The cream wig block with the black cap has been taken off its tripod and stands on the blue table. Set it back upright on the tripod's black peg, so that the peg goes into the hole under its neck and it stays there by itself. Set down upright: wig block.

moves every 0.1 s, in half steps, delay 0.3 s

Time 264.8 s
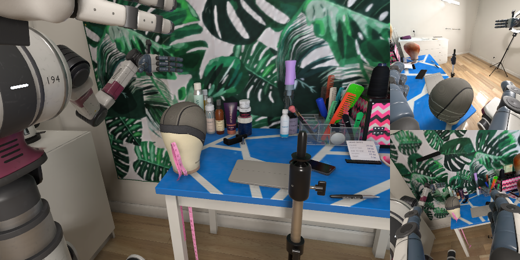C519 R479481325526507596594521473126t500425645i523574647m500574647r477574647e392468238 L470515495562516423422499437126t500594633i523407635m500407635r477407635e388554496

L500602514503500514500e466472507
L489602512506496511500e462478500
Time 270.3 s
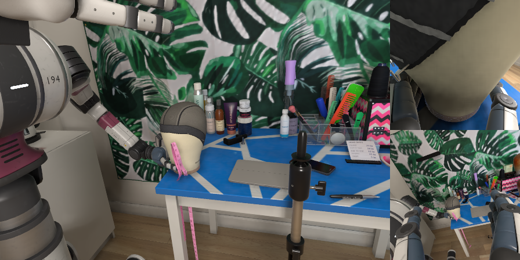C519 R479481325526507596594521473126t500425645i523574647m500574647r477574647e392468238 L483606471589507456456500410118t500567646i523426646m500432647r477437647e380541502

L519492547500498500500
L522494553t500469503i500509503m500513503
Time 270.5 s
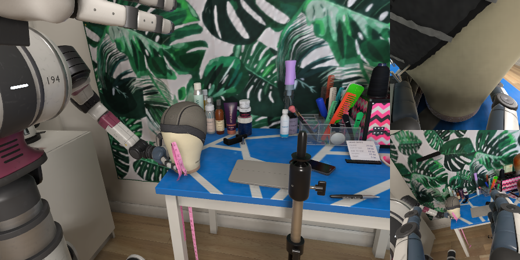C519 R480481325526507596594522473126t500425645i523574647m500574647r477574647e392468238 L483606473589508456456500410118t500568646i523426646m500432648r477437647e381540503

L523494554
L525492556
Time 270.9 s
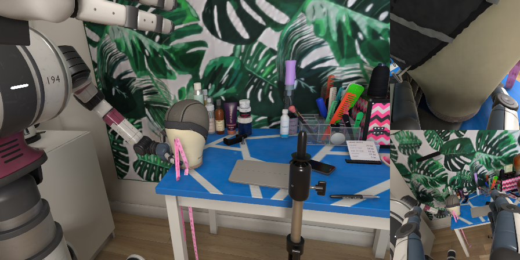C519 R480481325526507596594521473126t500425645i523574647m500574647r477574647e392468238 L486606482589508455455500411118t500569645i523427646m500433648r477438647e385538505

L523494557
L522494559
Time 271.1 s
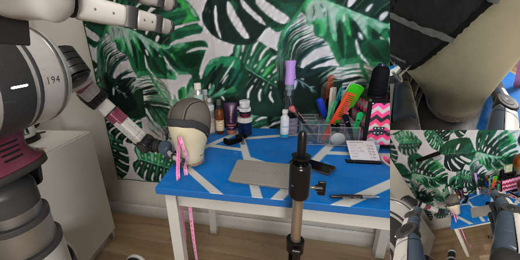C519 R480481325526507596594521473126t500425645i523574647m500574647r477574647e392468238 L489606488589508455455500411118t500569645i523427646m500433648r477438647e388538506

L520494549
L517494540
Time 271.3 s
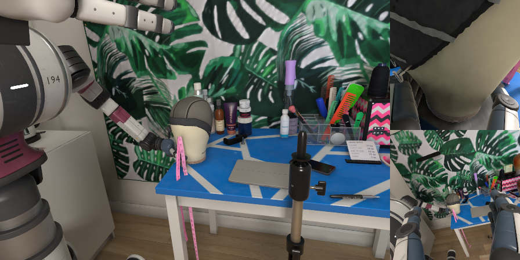C519 R479481325526507596594521473126t500425645i523574647m500574647r477574647e392468238 L491606493589508456455501411118t500569645i523427646m500433648r477438647e391538507

L512494531
L508496524
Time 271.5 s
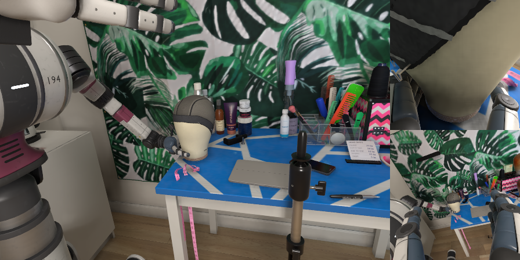C519 R480481326526507596594522473126t500425645i523574647m500574647r477574647e392468238 L493606500589508456456500410118t500568646i523426646m500432648r477437647e395538508

L505496513
hold
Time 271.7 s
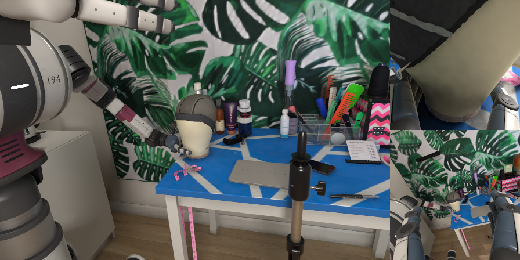C519 R480481325526507596594522473126t500425645i523574647m500574647r477574647e392468238 L494606504589508456456499410118t500568646i523426646m500432648r477437647e397538508

Lt500469503i500508503m500514503
hold
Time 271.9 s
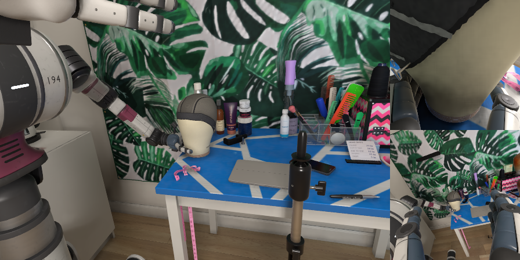C519 R480481326526507596594522473126t500425645i523574647m500574647r477574647e392468238 L495606506590508456456499410118t500568646i523426646m500432647r477437647e399539508

hold
hold
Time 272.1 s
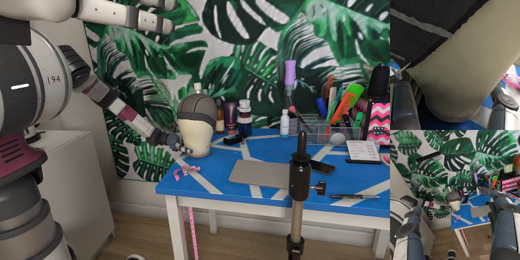C519 R480481326526507596594521473126t500425645i523574647m500574647r477574647e392468238 L495606506590508456456499410118t500568646i523426646m500432647r477437647e399539508

hold
hold
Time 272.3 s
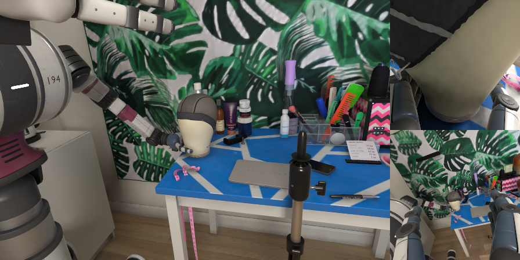C519 R480481326526507596594522473126t500425645i523574647m500574647r477574647e392468238 L495606506590508456456499410118t500568646i523426646m500432647r477437647e399539508

hold
hold
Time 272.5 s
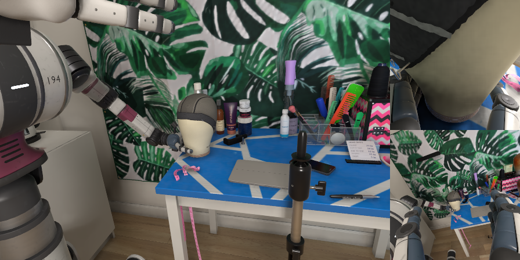C519 R480481326526507596594522473126t500425645i523574647m500574647r477574647e392468238 L495606506590508456456499410118t500568646i523426646m500432647r477437647e399539508

Li500508503m500515503r500518503
hold
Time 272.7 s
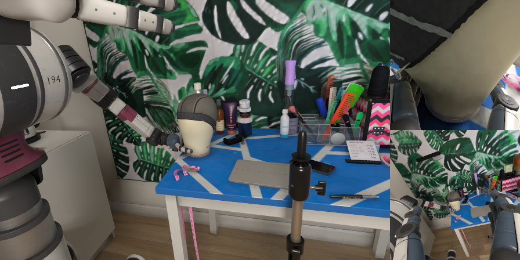C519 R480481326526507596594522473126t500425645i523574647m500574647r477574647e392468238 L495606506590508456456499410118t500568646i523426646m500432647r477437647e399539508

hold
hold
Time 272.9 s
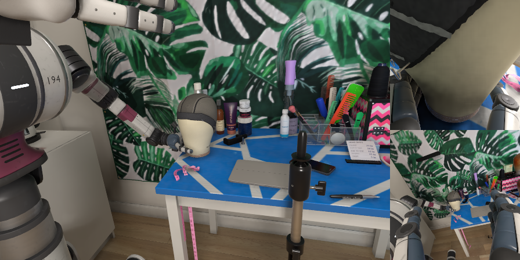C519 R480481326526507596594522473126t500425645i523574647m500574647r477574647e392468238 L495606506590508456456499410118t500568646i523426646m500432647r477437647e399539508

hold
hold
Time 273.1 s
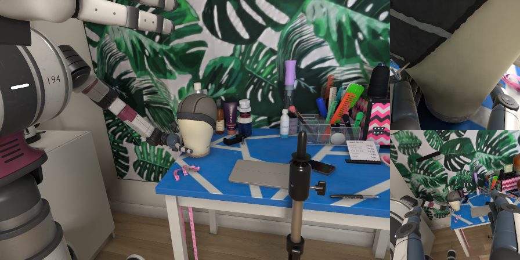C519 R480481326526507596594522473126t500425645i523574647m500574647r477574647e392468238 L495606506590508456456499410118t500567646i523425646m500432647r477437647e399539508

hold
hold
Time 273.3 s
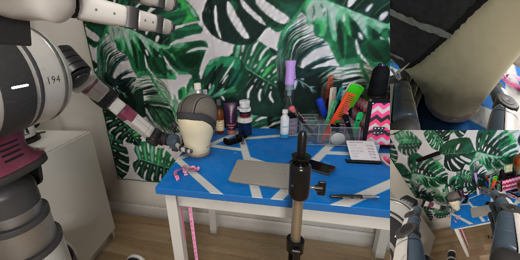C519 R480481326526507596594522473126t500425645i523574647m500574647r477574647e392468238 L495606506590508456456499410118t500567646i523425646m500432647r477437647e399539508

hold
hold
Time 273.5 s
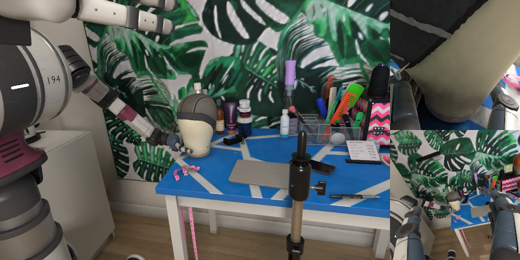C519 R480481326526507596594522473126t500425645i523574647m500574647r477574647e392468238 L495606506590508456456499410118t500567646i523425646m500432647r477437647e399539508

hold
Li500507502
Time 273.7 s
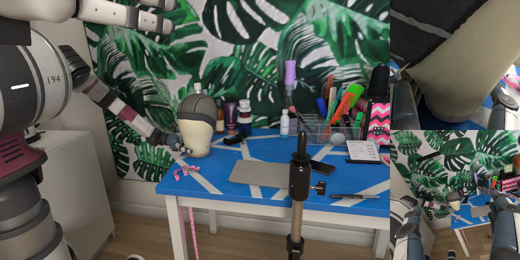C519 R480481326526507596594522473126t500425645i523574647m500574647r477574647e392468238 L495606506590508456456499410118t500567646i523425646m500432647r477437647e399539508

hold
hold
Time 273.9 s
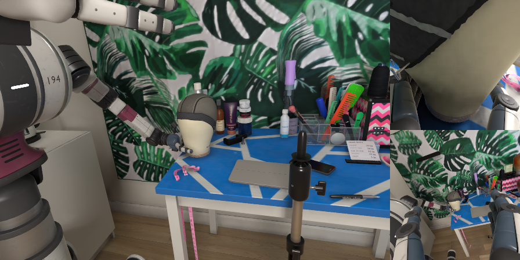C519 R480481326526507596594522473126t500425645i523574647m500574647r477574647e392468238 L495606506590508456456499410118t500567646i523425646m500432647r477437647e399539508

L500486500500500497500
L500478497498500493500
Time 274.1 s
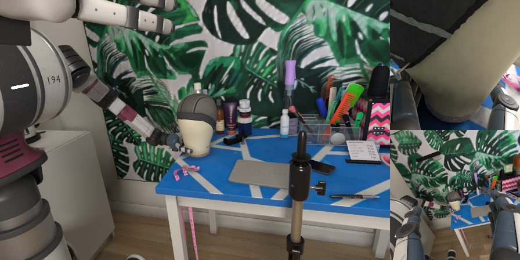C519 R480481326526507596594522473126t500425645i523574647m500574647r477574647e392468238 L495606506590508456456499410118t500567646i523425645m500432647r477437647e399539508

L501468496497500489500
L501456496497500486500
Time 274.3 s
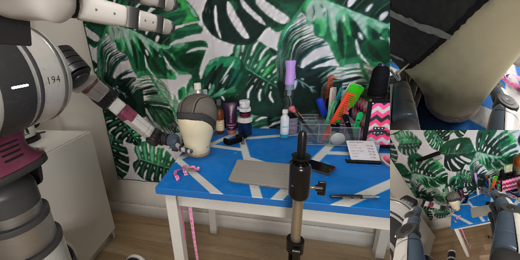C519 R480481326526507596594522473126t500425645i523574647m500574647r477574647e392468238 L495606506590508456456499410118t500567646i523425645m500431647r477436647e399539508

L503440491495500487500
L507426484495500490500
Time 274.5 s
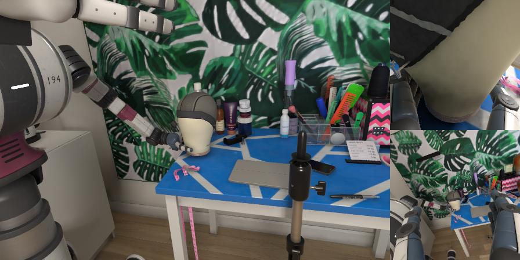C519 R480481326526507596594522473126t500425645i523574647m500574647r477574647e392468238 L495603506590505456456500410118t500567646i523425645m500431647r477436647e399538508

L512412476497502494500
L516402468500504497500
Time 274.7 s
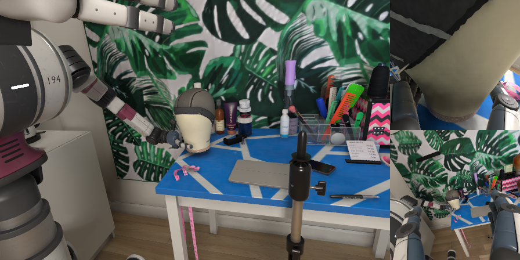C519 R480481326526507596594522473126t500425645i523574647m500574647r477574647e392468238 L496598505590500456456500410118t500567646i523425645m500431647r477436647e398538508

L518400460501506499500
L522402453501510499500
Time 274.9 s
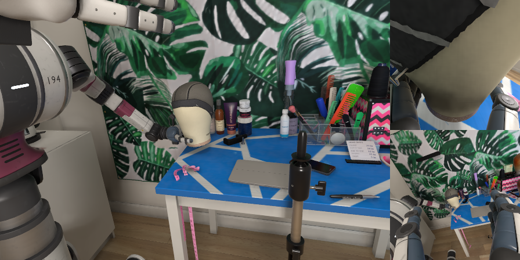C519 R480481326526507596594522473126t500425645i523574647m500574647r477574647e392468238 L497590504590497457457500410118t500567646i523425645m500431647r477436647e395534509

L528406447501512499500i500507503m500517504r500520503
L532412442500514497500
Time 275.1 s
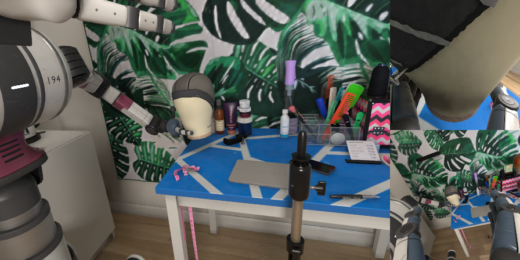C519 R480481326526507596594522473126t500425645i523574647m500574647r477574647e392468238 L499580500589497455455500411118t500567646i523425645m500431647r477436647e393527511

L533418435500518497500
L534424431501520499500
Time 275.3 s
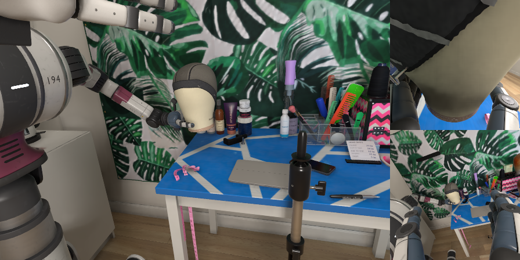C519 R480481326526507596594522473126t500425645i523574647m500574647r477574647e392468238 L501570494588497452452500412118t500567646i523425645m500431647r477436647e391521512

L539432427501520499500
L541438424501520499500
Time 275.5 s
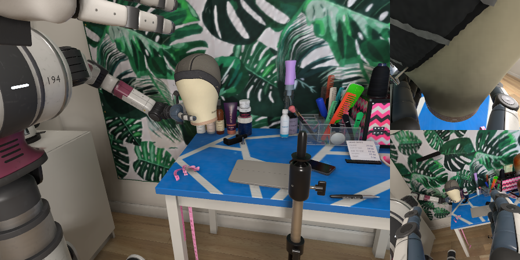C519 R480481326526507596594522473126t500425645i523574647m500574647r477574647e392468238 L505562488585497447447500415118t500567646i523425645m500431647r477436647e391516513

L541442421500522500500
L541446418500524500500
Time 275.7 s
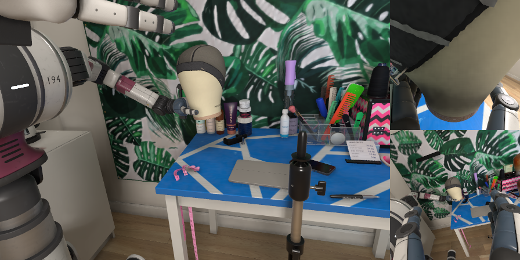C519 R480481326526507596594522473126t500425645i523574647m500574647r477574647e392468238 L509554480580497441441500420118t500567646i523425645m500431647r477436647e394513514

L544450415501524499500
L547456415501522499500
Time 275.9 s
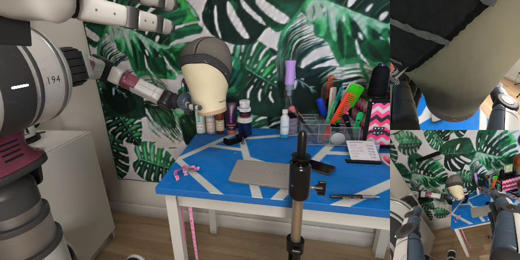C519 R480481326526507596594522473126t500425645i523574647m500574647r477574647e392468238 L513548472576497435435500424118t500567646i523425645m500431647r477436647e399511515

L545462414501522499500
L547464412501522499500
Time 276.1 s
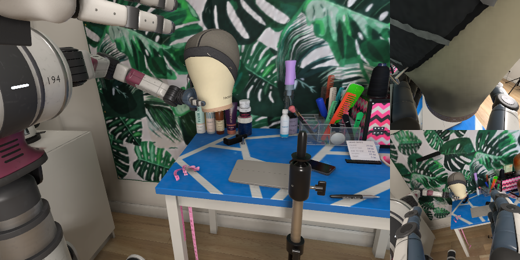C519 R480481326526507596594522473126t500425645i523574647m500574647r477574647e392468238 L517544465571497429429500429118t500567646i523425645m500431647r477436647e406509516

L548468411500522500500
L546470409500522500500
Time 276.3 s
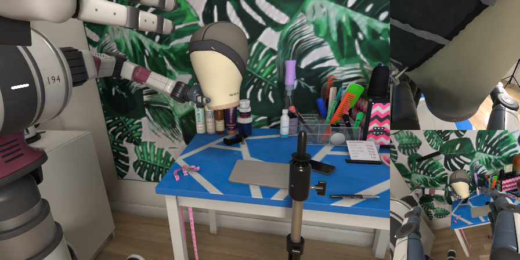C519 R480481326526507596594522473126t500425645i523574647m500574647r477574647e392468238 L523539453563497422422500437118t500567646i523425645m500431647r477436647e414508516

L546474409501520499500
L548478408501518499500
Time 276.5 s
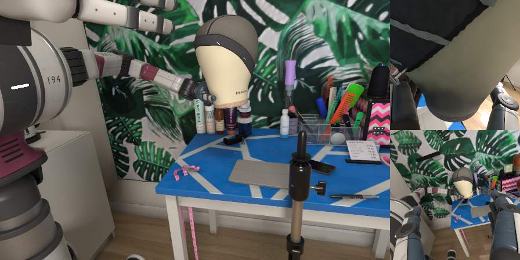C519 R480481326526507596594522473126t500425645i523574647m500574647r477574647e392468238 L528536443556497417417500444118t500567646i523425645m500431647r477436647e423508515

L548482408501516499500
L548484408501514499500
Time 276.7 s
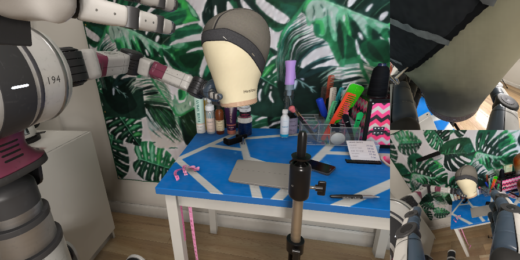C519 R480481325526507596594522473126t500425645i523574647m500574647r477574647e392468238 L534533433548496412412500452118t500567646i523425645m500431647r477436647e433507512

L546488406501510499500
L546492406500508500500
